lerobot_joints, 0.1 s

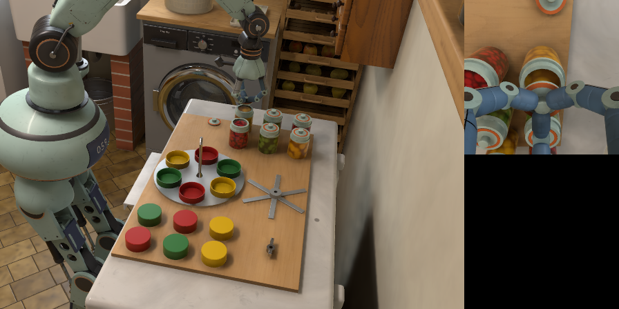R joints -22 33 97 -2 45 -36, 482 200 120, 0 0 -100, 51 86 0, 10, tips 0 -12 132, 12 6 132, -12 6 132. Torso joints 314. Base. Camera 632 -1138 885, -11 80 -59, 98 18 8
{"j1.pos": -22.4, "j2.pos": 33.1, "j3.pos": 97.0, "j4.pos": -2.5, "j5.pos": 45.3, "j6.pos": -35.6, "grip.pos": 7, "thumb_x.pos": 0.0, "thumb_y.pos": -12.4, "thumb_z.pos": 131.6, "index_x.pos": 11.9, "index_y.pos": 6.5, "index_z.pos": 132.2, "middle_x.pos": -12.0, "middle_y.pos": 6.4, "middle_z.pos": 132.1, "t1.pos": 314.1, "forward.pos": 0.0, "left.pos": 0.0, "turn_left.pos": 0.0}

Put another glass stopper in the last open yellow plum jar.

{"j1.pos": -22.3, "j2.pos": 34.5, "j3.pos": 97.8, "j4.pos": -2.6, "j5.pos": 43.1, "j6.pos": -35.4, "grip.pos": 0, "thumb_x.pos": 0.0, "thumb_y.pos": -7.2, "thumb_z.pos": 128.3, "index_x.pos": 3.1, "index_y.pos": 2.6, "index_z.pos": 127.0, "middle_x.pos": -3.1, "middle_y.pos": 2.4, "middle_z.pos": 126.8, "t1.pos": 314.0, "forward.pos": 0.1, "left.pos": 0.1, "turn_left.pos": 0.0}
